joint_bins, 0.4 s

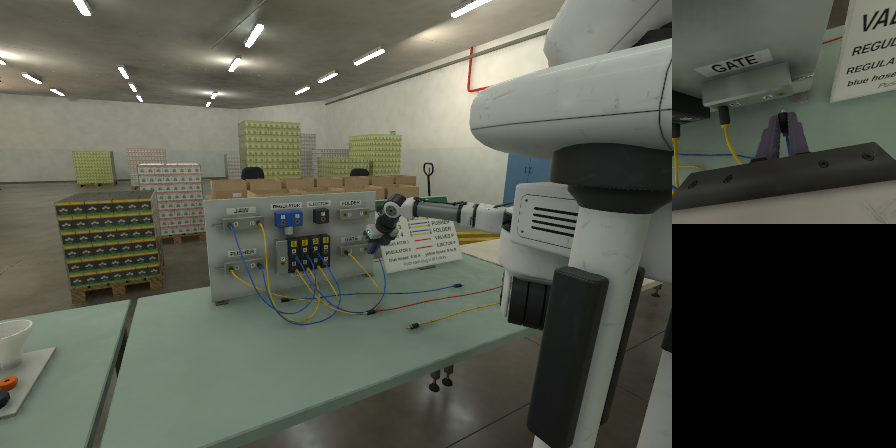R joints 57 96 -89 87 77 -61 34, 921 -129 133, 57 1 -82, 1 -100 -1, 13. Torso joints 606. Base. Camera -26 490 475, 87 -44 -21, -44 -90 1

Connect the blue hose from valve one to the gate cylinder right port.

119 126 129 113 129 128 120 0 128 128 128 128
